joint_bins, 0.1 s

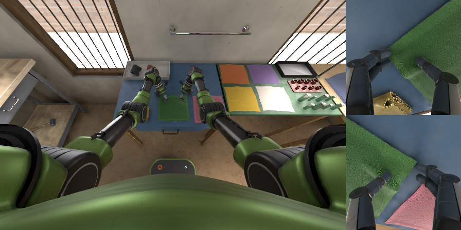R joints -7 42 44 31 -105 61, 662 -106 788, 4 -5 -100, 62 -78 7, 48, tips 0 -33 146, 12 32 147, -12 32 147. L joints -7 43 41 32 -104 60, 656 93 779, 3 3 -100, -64 -76 -4, 48, tips 0 33 145, 12 -32 147, -12 -32 146. Torso joints 589. Base. Head 0 63. Camera 98 0 1575, 45 0 -89, 0 -100 0

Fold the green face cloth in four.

127 128 127 129 127 127 100 128 128 128 128 128 128 128 128 128 128 128 127 129 128 128 101 128 128 128 128 128 128 128 128 128 128 128 128 128 128 128
